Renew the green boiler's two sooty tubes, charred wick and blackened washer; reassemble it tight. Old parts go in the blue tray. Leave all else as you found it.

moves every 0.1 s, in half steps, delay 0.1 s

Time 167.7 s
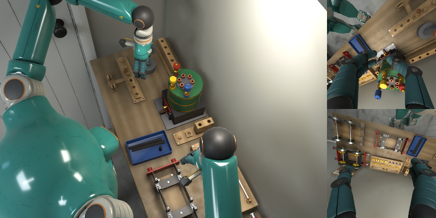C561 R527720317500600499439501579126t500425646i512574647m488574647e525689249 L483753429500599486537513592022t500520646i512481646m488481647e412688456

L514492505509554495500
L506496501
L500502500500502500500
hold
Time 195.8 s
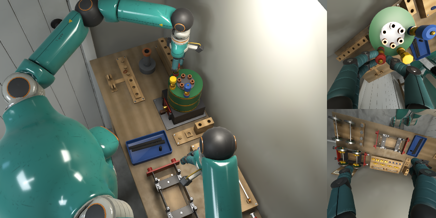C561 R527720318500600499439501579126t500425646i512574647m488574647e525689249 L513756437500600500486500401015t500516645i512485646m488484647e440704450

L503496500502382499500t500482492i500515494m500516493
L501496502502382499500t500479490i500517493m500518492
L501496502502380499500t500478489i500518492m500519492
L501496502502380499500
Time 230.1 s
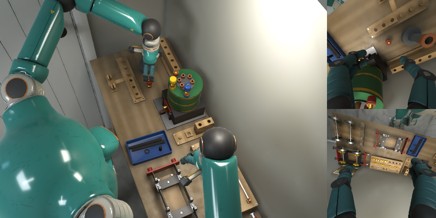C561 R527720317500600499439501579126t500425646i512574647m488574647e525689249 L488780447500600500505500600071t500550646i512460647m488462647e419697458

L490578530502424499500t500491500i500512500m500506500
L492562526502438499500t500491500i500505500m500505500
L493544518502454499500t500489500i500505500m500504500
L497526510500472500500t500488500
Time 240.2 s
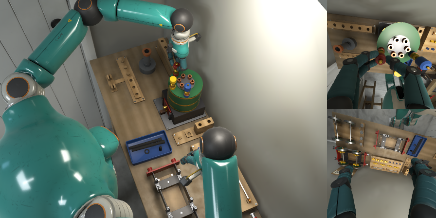C561 R527720318500600499439501579126t500425646i512574647m488574647e525689249 L513756437501600501534500406014t500516645i512486646m488484646e440703450

L496502498498618501500
L494502499498620501500
L496502501498620501500
L496502501498618501500
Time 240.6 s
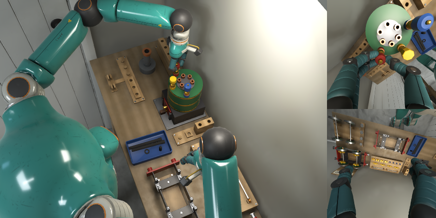C561 R527720317500600499439501579126t500425646i512574647m488574647e525689249 L513756437501600500447501415014t500516645i512486646m488484646e439705450

L497502502498610501500
L498502501498570501500
hold
hold
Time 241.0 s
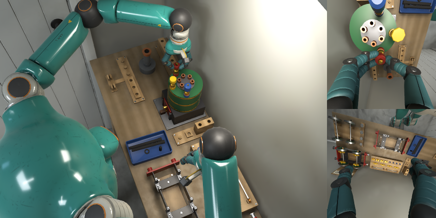C561 R527720317500600499439501579126t500425646i512574647m488574647e525689249 L512756437501600500404501473014t500516645i512486646m488484646e439707451

hold
Lt500489496i500508497m500510497
Lt500501500i500501500m500501500
Lt500501500i500499500m500499500
Lt500502500i500498500m500497500
Lt500502500i500497500m500497500
L498502501500500500500
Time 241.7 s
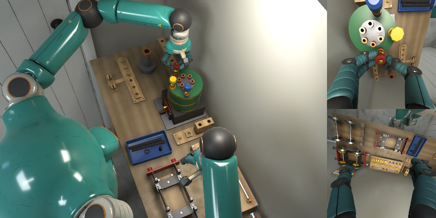C561 R527720317500600499439501579126t500425646i512574647m488574647e525689249 L512756438501600500403500475018t500518645i512484646m488482647e439707451

hold
L500500500
L502500499500474500500
L502498499500426500500e502488496
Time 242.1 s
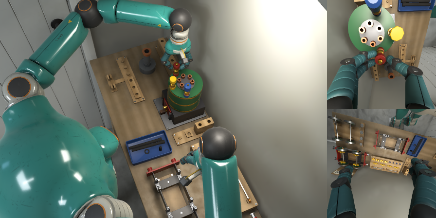C561 R527720317500600499439501579126t500425646i512574647m488574647e525689249 L512756438500600500404500472022t500520645i512481646m488480647e439707451

L502498499503392500500
L502498499503382500500t500501500i500499500
L502502499502382499500
L502500499502382499500
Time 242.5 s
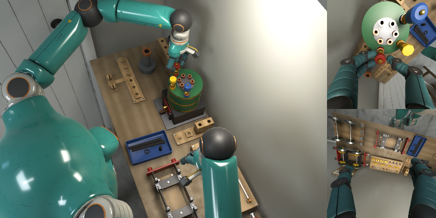C561 R527720317500600499439501579126t500425646i512574647m488574647e525689249 L512756437500600500452500412023t500520645i512481646m488480647e439705450

L500498500502382499500
L501500502502382499500e499484496
L501502502502382499500
L503500500502380499500t500501500
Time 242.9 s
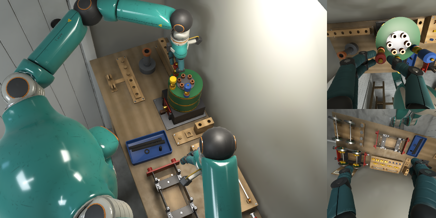C561 R527720317500600499439501579126t500425646i512574647m488574647e525689249 L513756437500600500527500404023t500521645i512480646m488480647e439703450

L501500502500380500500
L501500502500382500500i500499500
L501500502502382499500
L501500502503382500500e499482493
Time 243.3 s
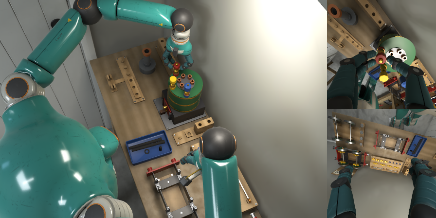C561 R527720318500600499439501579126t500425646i512574647m488574647e525689249 L513756438500600500596500472025t500522645i512480646m488480647e440701449

L500498503503382500500
L500498503502382499500
L498500501502382499500
L498502501502380499500
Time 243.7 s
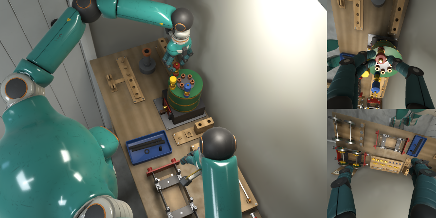C561 R527720317500600499439501579126t500425646i512574647m488574647e525689249 L513756438500600500582500557025t500522645i512479646m488480647e439697448

L500500500502382499500
L498500501500380500500e498480491
L498500501500382500500
L497498500502382499500
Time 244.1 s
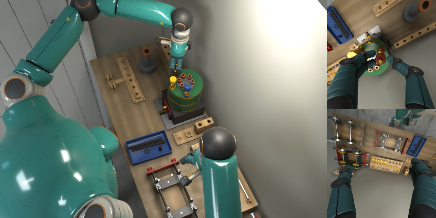C561 R527720317500600499439501579126t500425646i512574647m488574647e525689249 L513756438500600500506500600025t500522645i512479646m488480647e439694446

L497500500502382499500
L499498498502382499500
L499500498500408500500
L500500500500454500500
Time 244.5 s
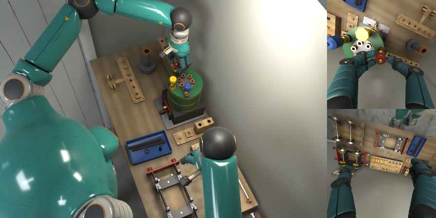C561 R527720318500600499439501579126t500425646i512574647m488574647e525689249 L512756438500600500434500575025t500522645i512479646m488480647e439690445

hold
hold
Lt500496500i500503500m500505500
Lt500495500i500504500
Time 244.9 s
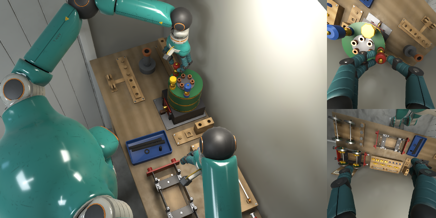C561 R527720318500600499439501579126t500425646i512574647m488574647e525689249 L512756438500600500420500560025t500521645i512479646m488480647e439690445

Lt500495500i500504500m500505500
Lt500498500i500504500m500501499
Lt500501500i500504500m500500499
Lt500495498i500503499m500506498
Lt500486494i500508496m500512496
Lt500482492i500511495m500515495
L500500500500508500500t500483493i500511496
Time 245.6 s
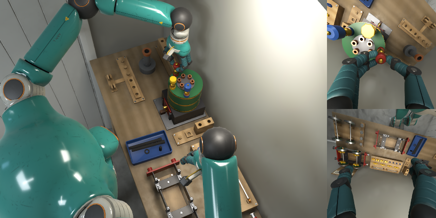C561 R527720317500600499439501579126t500425646i512574647m488574647e525689249 L512756438500600500420500561016t500517645i512484646m488484646e439690445

L500500500500550500500
L500500500498594501500
L502500499498614501500i500512496
L502500499498618501500t500482492i500513495m500516494
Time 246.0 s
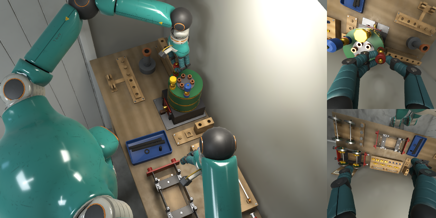C561 R527720317500600499439501579126t500425646i512574647m488574647e525689249 L512756438500600500448500585015t500516645i512484646m488484646e439691445

L502500499498620501500t500480491i500514494
L502500499498620501500t500479490i500515494m500518493e502510503
L502500499500618500500t500478490i500516494
L500500497500620500500
